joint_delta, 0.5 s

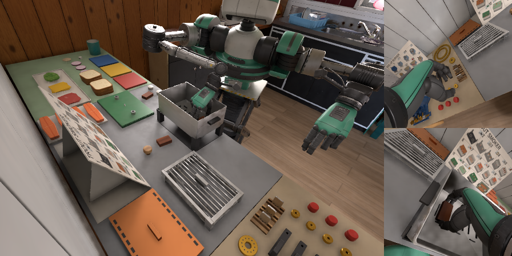R joints 104 24 -101 125 56 -96 118, 404 -4 95, 0 2 -100, 96 -28 0, 54, tips 15 13 124, 24 82 125, 6 82 125, -10 43 56, -22 42 51. L joints 89 91 -64 109 93 -70 4, 476 399 234, -1 1 -100, -96 26 1, 30, tips 15 -24 124, 24 -69 125, 6 -69 125, -10 -40 66, -21 -39 59. Torso joints 229. Base. Camera 1037 291 638, -67 -36 -65, -52 85 7

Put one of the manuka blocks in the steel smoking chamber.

R490499490498485506505488t500499500i500501501r500500500l501499501 L500499500499500500500500i500500500m500500500r500500499l500500499 B500500500
